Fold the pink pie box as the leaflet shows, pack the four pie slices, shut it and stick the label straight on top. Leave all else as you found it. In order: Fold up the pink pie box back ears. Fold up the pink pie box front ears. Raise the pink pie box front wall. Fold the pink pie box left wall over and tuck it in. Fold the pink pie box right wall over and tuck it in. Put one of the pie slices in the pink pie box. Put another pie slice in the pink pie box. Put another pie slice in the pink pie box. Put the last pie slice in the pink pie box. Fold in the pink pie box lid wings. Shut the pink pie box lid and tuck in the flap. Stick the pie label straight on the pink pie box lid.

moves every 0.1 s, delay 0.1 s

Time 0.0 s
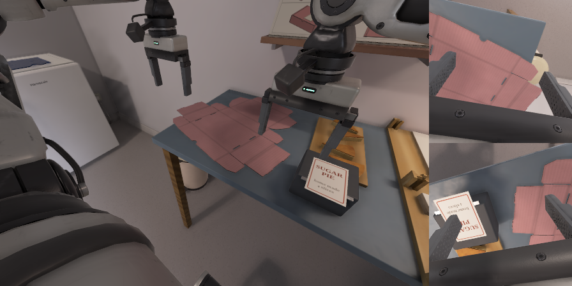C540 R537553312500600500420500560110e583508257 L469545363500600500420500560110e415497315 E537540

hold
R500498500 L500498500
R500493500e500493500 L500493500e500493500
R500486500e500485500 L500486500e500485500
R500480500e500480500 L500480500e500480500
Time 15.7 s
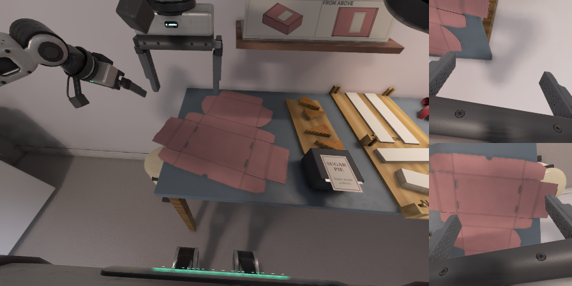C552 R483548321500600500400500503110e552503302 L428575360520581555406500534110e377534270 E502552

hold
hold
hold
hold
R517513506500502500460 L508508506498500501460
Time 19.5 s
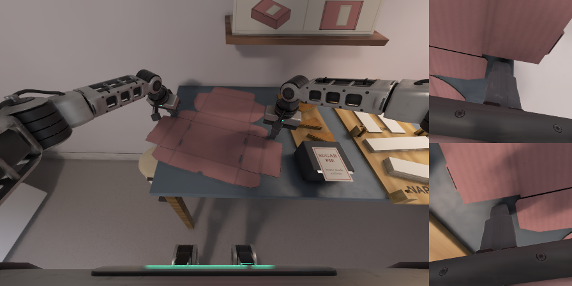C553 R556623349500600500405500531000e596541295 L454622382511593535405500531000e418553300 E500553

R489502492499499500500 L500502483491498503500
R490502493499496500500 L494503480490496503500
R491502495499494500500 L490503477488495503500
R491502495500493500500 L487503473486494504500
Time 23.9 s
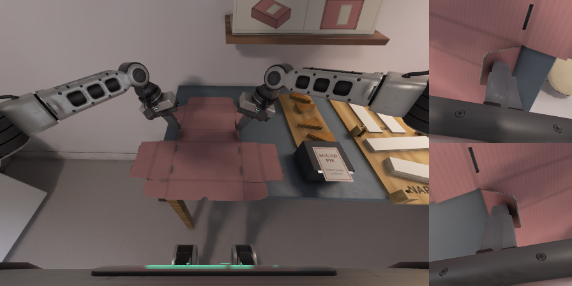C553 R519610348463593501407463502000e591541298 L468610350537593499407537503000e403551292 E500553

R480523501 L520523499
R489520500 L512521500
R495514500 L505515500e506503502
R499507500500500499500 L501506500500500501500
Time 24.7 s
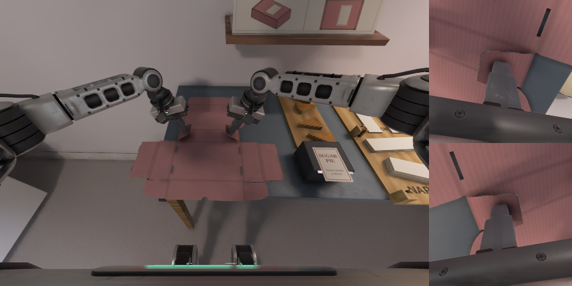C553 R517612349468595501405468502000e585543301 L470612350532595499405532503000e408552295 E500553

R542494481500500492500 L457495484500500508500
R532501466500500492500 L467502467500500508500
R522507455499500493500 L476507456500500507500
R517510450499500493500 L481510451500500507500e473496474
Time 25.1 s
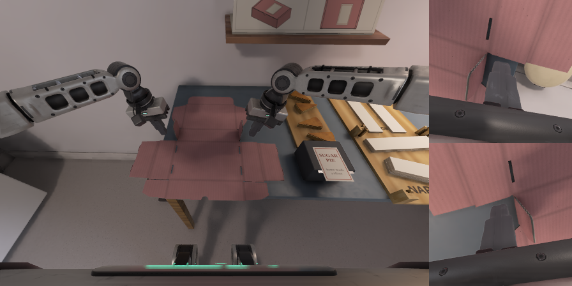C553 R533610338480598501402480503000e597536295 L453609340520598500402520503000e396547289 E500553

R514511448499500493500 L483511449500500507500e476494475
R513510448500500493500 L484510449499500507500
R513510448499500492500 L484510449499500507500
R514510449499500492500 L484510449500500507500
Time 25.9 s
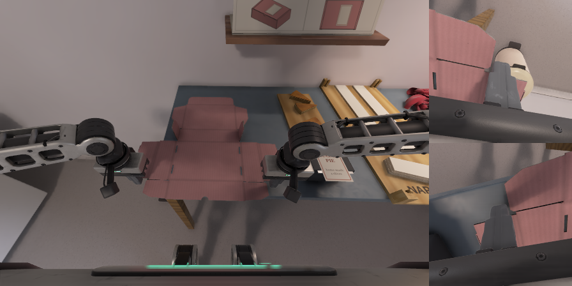C553 R544620297499600500400499503000e610537283 L440620300500600500400500502000e379545267 E500553

R500512496 L500512497
hold
hold
hold
R496501501 L504499501
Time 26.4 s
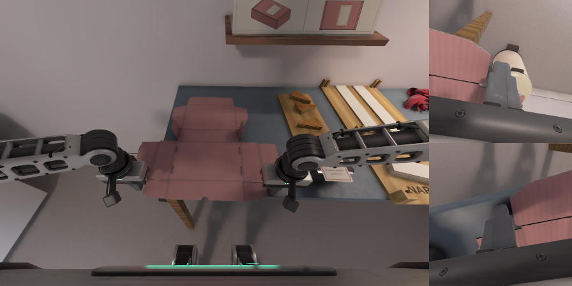C553 R545624295500600500400500503000e610540283 L440624298500600500400500502000e379547266 E500553

R493501502 L508499501
R492499502 L508498500
R495496501 L505496500
R494489501 L506489500
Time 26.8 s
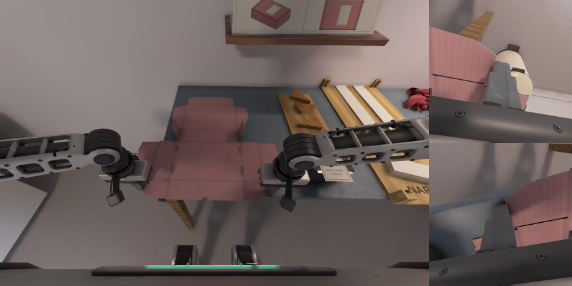C553 R543623295501600500400501503000e608540284 L441623298499600500400499502000e380548268 E500553

R492481501500499501500 L508481500
R488476501 L513477499
R487478501 L513479499
R497493500 L503494500
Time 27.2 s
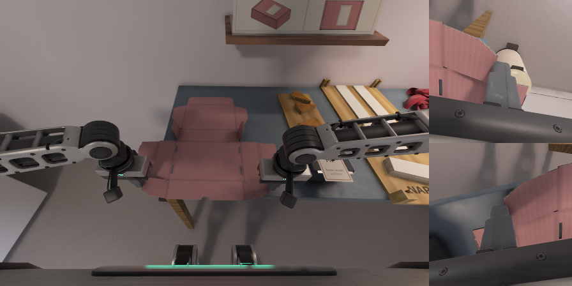C553 R542617296502600500400502503000e608538286 L443616298498600500400498502000e380546269 E500553

R509510500 L490511500
R512522500 L488522499
R507524500e501509497 L493524499
R499515500e496503504 L501515500
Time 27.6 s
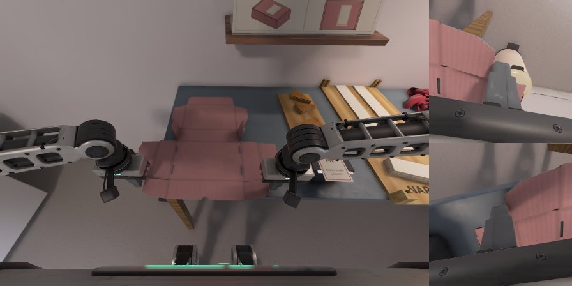C553 R543619296500600500400500502000e610539283 L441619298499600500400499502000e379546267 E500553

R493501501500500501500e496499505 L507502500500500498500
R491489501500500508500 L509490500500500492500
R489482500500500515500 L511482499500500485500
R484477500501500519500 L516477499500500481500
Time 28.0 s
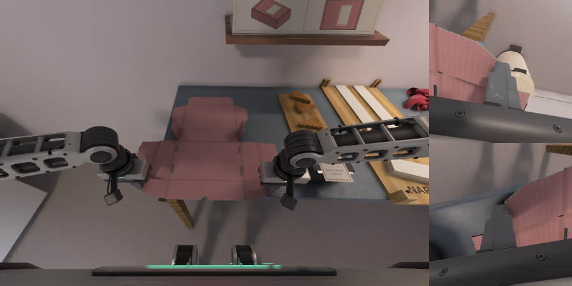C553 R542621295496600500400496502000e610539283 L442621298504600499400504502000e379547266 E500553

R478477501501500520500 L522477499500500481500
R469480501501500518500 L531480499500500482500
R463485501500500514500 L537485500500500485500e504501508
R459491501500500509500 L541492500500500491500
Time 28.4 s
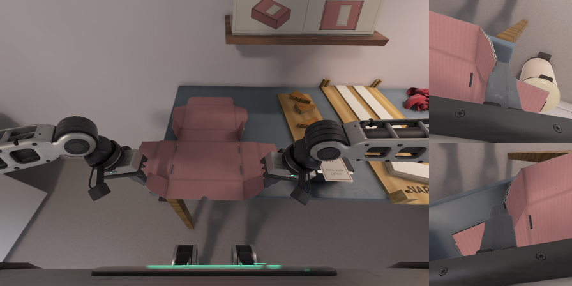C553 R533612296470595501405470502000e616537276 L451612298530595499405530502000e375543260 E500553

R460500501 L541500499
R464512501e469512530 L536512499
R470521501 L529521499
R479522500 L520523499
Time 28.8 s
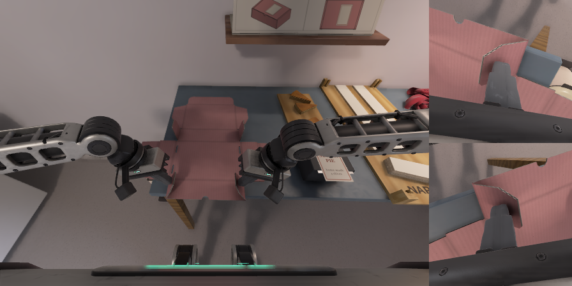C553 R517612296463593501407463502000e606541287 L468612297537593499407537502000e382549271 E500553

R489520500 L512520500
R495514500 L506514500
R499507500 L501506500500501500500
R505489500500498497500 L495489500500502503500
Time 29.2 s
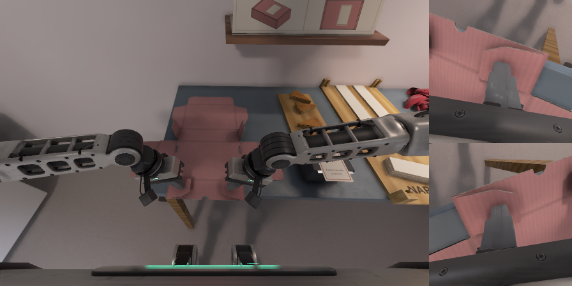C553 R510620296463593501407463502000e600547291 L474620297537593499407537502000e387555275 E500553

R513474500500496493500 L487474501501503507500
R524472499500496492500 L476473500501504508500
R533479499500496492500 L466480501500505508500
R537486504501495491500e518479487 L463486507500505508500e486479489
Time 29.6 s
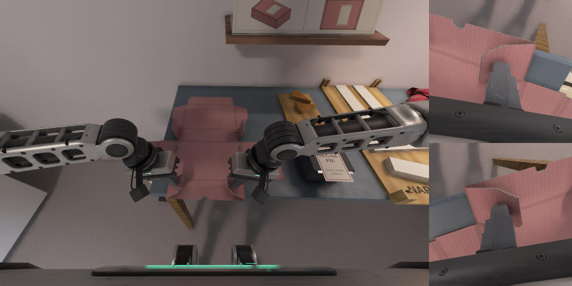C553 R516612296470595500405470498000e602541290 L469612297530595499405530506000e385550274 E500553

R534490512501495491500e511482491 L467490514501505509500
R519492526500495492500e498487503 L483492526501505509500
R504493534500496493500e484489515 L498493533500504508500
R497496524500497495500e485494514 L504496524
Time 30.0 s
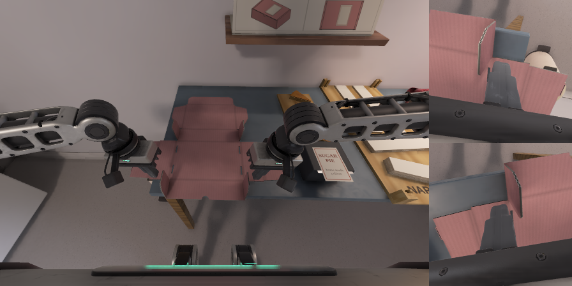C553 R529607302482598499402482491000e607533288 L456607304518598498403518514000e382543274 E500553

R498498509 L502499509500501501500
hold
hold
R497498508501492499540 L515506507501498502540
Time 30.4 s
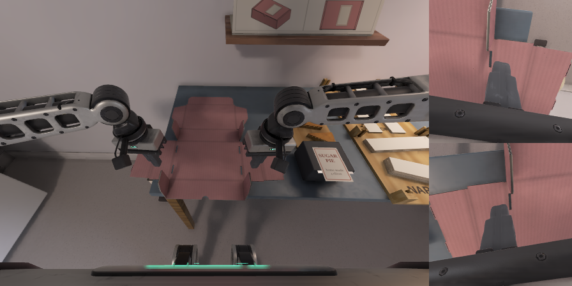C553 R528606308486599498402486488000e603532291 L457606310514599497402514516000e385544279 E500553

R493494515501484499540 L531511513501496504540
R491493518501481499540 L538514515500495505540
R492493518502481499540 L537514515501495505540
R493493518502480498535 L536514515501495505540
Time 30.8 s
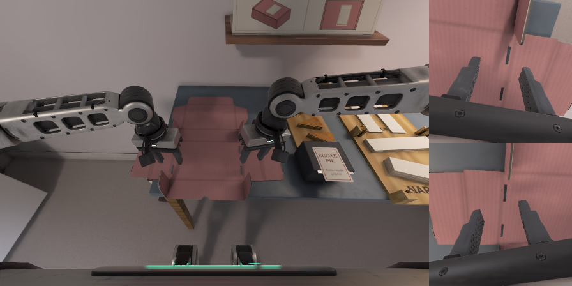C553 R526604313488599497405488470047e599531294 L467610314509600498401509511053e396548288 E500553

R494494519502480498500 L537514515501496504531
R495496520502481499500 L535514514501496504500
R498497520501481499500 L530515513501496504500
R500499521501481498500 L519516509
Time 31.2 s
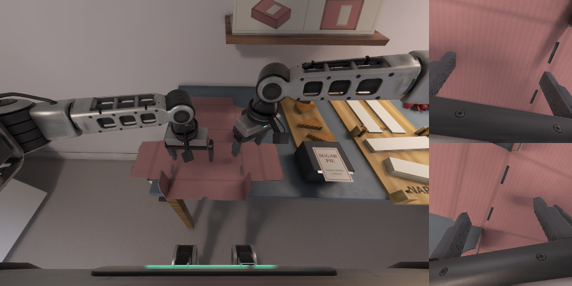C553 R523601321491600497418491444082e594530298 L483616320502600500400502505110e414553298 E500553

R501500521502481498500e489497506 L509517504500499501500e512505503
R501500521502480499500e490497506 L502516501
R501500522502480499500 L501514500
R502501522502481499500 L499511499
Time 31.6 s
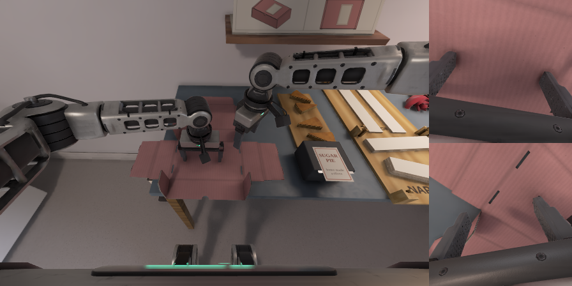C553 R523601330494600496438494422082e589529300 L489622323500600500400500502110e422555300 E500553

R502501523502481498500
R502501523502481498500
R501501523501480498500
R502501523501480499500
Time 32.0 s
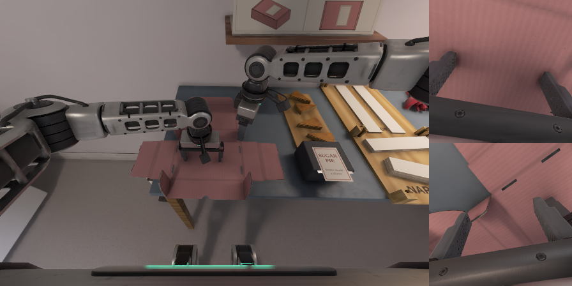C553 R524601340497600498462497407082e584530303 L489623324500600500400500502110e422555301 E500553

R502503522502481499500
R501513517502485499500
R501525512501489499500e490511503
R501537505500494499500e492515501
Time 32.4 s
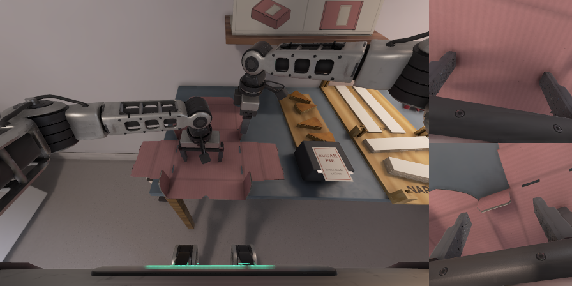C553 R525603349499600500489500401082e579532305 L489623324500600500400500502110e422555301 E500553

R500540499e494518500
R500526493
R500507491
R500495492
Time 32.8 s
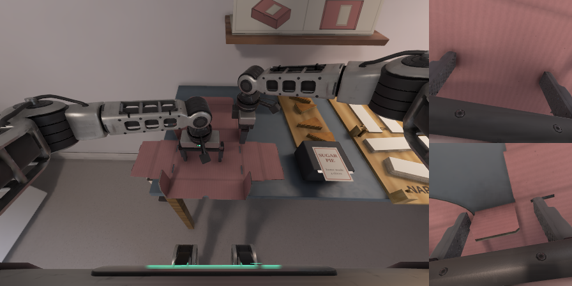C553 R525617348500600500494500400082e577538305 L489622323500600500400500502110e422555301 E500553

R499491492500499500500
R498488491
R498486489
R498485485
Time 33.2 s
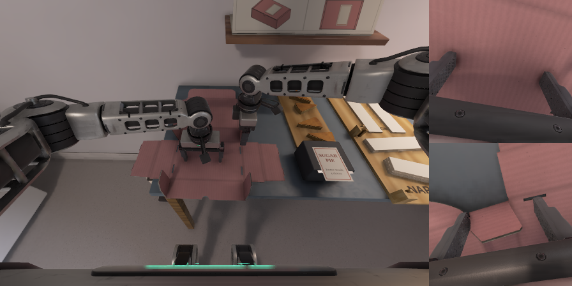C553 R525614345500600501495501400083e580536304 L489622323500600500400500503110e422555301 E500553

R499487482497500500500
R498489480
R497491477496500500500
R496494475495497501500e507494497
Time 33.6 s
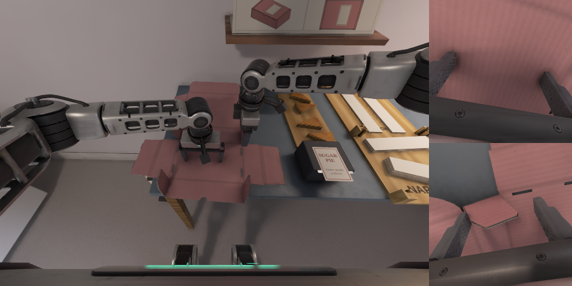C553 R524608339500600500494500400083e583533303 L489622323500600500400500504110e422555301 E500553

R496498474495494501500
R497502475495489500500
R498506476495485500500
R499510479494483501500
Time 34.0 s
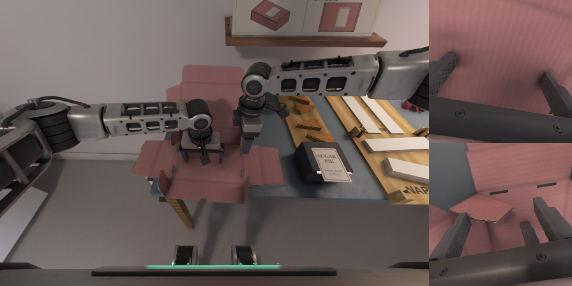C553 R523606330500600497503497400083e586532302 L489624323500600500400500504110e422556301 E500553

R500513482495483501500 L497509501
R503514490496483501500 L497501501
R506513497497483501500 L498491498500498500500
R508512499496482500500 L507488481503498500500
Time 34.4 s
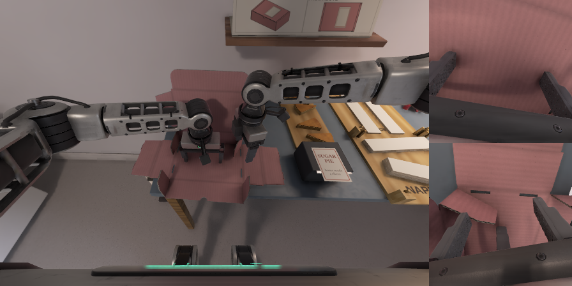C553 R523608324499600495527495404082e587533302 L489623323500600500400500503110e422556301 E500553

R507508499497483500500 L516491462506499500500
R505508499497489500500 L520496453506499500500
L520496453506499500500
L520498453506499500500e521510503
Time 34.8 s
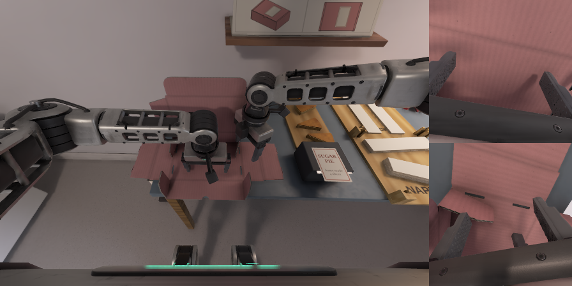C553 R525609325499600495548496412082e589534300 L494619309500600507400500501110e423557300 E500553

Re496501502 L518500454505499500500e524512502
R501507497496500499500 L514506457e523514499
L510511462
L505509477
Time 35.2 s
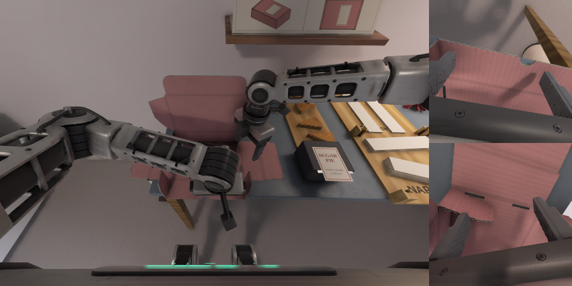C553 R525608325499600494548496412082e589532301 L502619289500599514400500500110e432561301 E500553

hold
L500501501500500500500
hold
R501508497 L500503501
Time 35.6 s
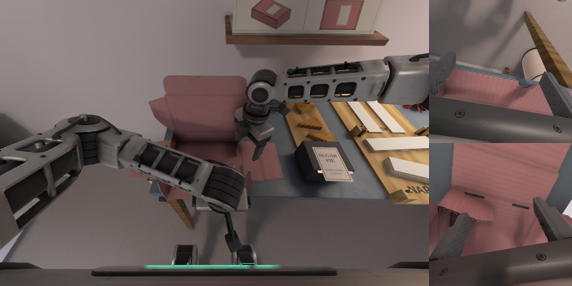C553 R525608325499600494548495412082e589532301 L503621283500599514400500500110e435564300 E500553

R501510497496500499500 L502514503
R501511497495500499500 L503523506500499500500
L502518510
L501506512
